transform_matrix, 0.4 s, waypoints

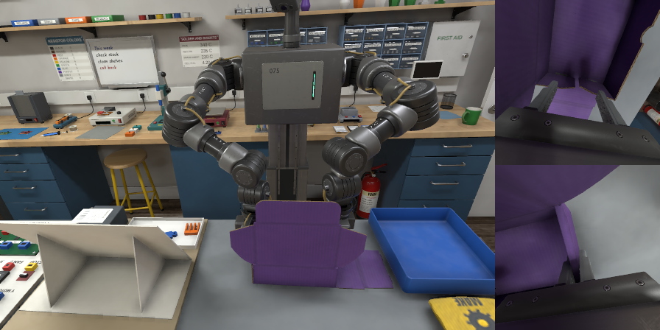R 544 -125 35, 15 0 -99, -2 -100 0, 9. L 554 96 82, -2 -1 -100, -100 2 2, 73. Base. Camera 1164 -74 673, -88 -9 -47, -7 100 -5
right matrix: 0.989 -0.025 0.146 0.544 -0.025 -1.000 -0.002 -0.125 0.146 -0.002 -0.989 0.035; gripper: 0.009
left matrix: -0.019 -1.000 -0.016 0.554 -1.000 0.019 -0.008 0.096 0.008 0.016 -1.000 0.082; gripper: 0.073
base: 0.000 0.000 0.000

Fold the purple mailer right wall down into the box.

right matrix: 0.989 -0.024 0.146 0.546 -0.025 -1.000 -0.001 -0.126 0.146 -0.003 -0.989 0.014; gripper: 0.006
left matrix: -0.018 -0.999 -0.036 0.553 -1.000 0.018 -0.003 0.098 0.003 0.036 -0.999 0.071; gripper: 0.074
